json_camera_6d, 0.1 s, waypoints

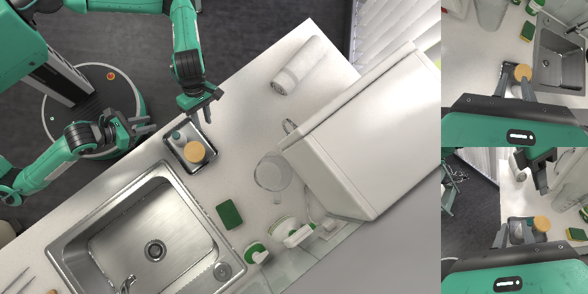R -223 -73 985, 75 -24 62, 58 69 -43, 30. L -55 -75 985, 14 69 71, -76 53 -37, 30. Camera 1162, 0 -14 -99
{"right": {"position": [-0.223, -0.073, 0.985], "rotation": [0.323, -0.680, -0.658, 0.578, 0.693, -0.431], "gripper": 0.030}, "left": {"position": [-0.055, -0.075, 0.985], "rotation": [0.635, 0.484, -0.602, -0.760, 0.532, -0.374], "gripper": 0.030}}

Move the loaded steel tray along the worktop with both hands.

{"right": {"position": [-0.223, -0.069, 1.022], "rotation": [0.323, -0.680, -0.658, 0.578, 0.693, -0.432], "gripper": 0.030}, "left": {"position": [-0.055, -0.071, 1.020], "rotation": [0.635, 0.483, -0.603, -0.760, 0.532, -0.373], "gripper": 0.030}}
